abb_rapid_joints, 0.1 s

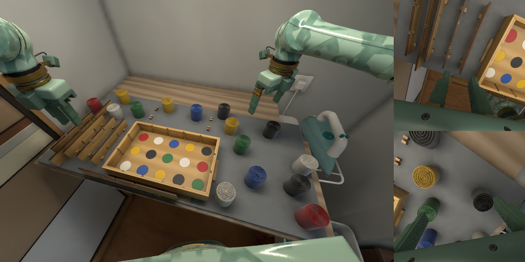R joints 102 49 -92 94 132 -113 57, 505 -275 168, 0 1 -100, 43 -90 -1, 110. L joints 113 61 -102 103 136 -112 66, 460 330 190, -1 0 -100, -21 -98 0, 31. Torso joints 368. Base. Camera 133 -7 491, 64 -6 -76, -9 -100 0
T_ROB_R: MoveAbsJ [101.8,48.9,-91.9,93.7,131.7,-113.0,56.7], vmax, fine, tool0;
T_ROB_R: g_MoveTo 110.0;
T_ROB_L: MoveAbsJ [112.8,60.5,-101.5,102.7,136.3,-112.5,66.1], vmax, fine, tool0;
T_ROB_L: g_MoveTo 31.3;
Set_torso [367.9];
Set_base [0.0,0.0,0.0];

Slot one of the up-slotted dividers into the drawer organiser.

T_ROB_R: MoveAbsJ [101.8,48.9,-91.9,93.6,131.8,-113.0,56.7], vmax, fine, tool0;
T_ROB_L: MoveAbsJ [104.6,57.1,-99.5,94.6,128.5,-106.9,54.3], vmax, fine, tool0;
